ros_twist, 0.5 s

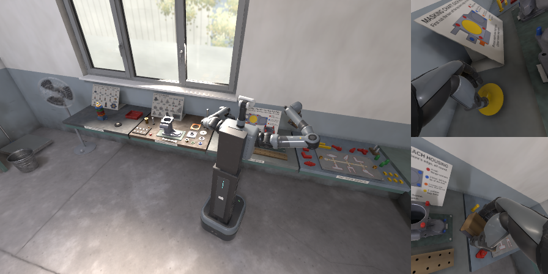R 520 -360 378, 0 -1 -100, 94 -34 0, 42, tips 16 15 124, 26 73 125, 6 73 124, -15 73 121. L 684 270 68, 5 -8 -100, -69 72 -9, 36, tips 17 -20 124, 26 -73 124, 6 -73 125, -13 -41 66. Base. Camera -1108 -287 1221, 72 36 -60, 47 -88 4

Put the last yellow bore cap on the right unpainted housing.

right_twist: {linear: {x: 0.000, y: 0.000, z: 0.000}, angular: {x: 0.00, y: 0.00, z: 0.00}}
right_gripper: {position: 0.027}
right_thumb: {thumb_x: 0.000, thumb_y: 0.000, thumb_z: 0.000}
right_index: {index_x: 0.000, index_y: 0.000, index_z: 0.000}
right_middle: {middle_x: 0.000, middle_y: 0.000, middle_z: 0.000}
right_ring: {ring_x: 0.000, ring_y: 0.000, ring_z: 0.000}
left_twist: {linear: {x: 0.003, y: 0.001, z: -0.015}, angular: {x: 0.01, y: -0.01, z: -0.01}}
left_gripper: {position: 0.036}
left_thumb: {thumb_x: 0.000, thumb_y: 0.000, thumb_z: 0.000}
left_index: {index_x: 0.000, index_y: 0.000, index_z: 0.000}
left_middle: {middle_x: 0.000, middle_y: 0.000, middle_z: 0.000}
left_ring: {ring_x: 0.000, ring_y: 0.000, ring_z: 0.000}
cmd_vel: {linear: {x: 0.000, y: 0.000}, angular: {z: 0.000}}
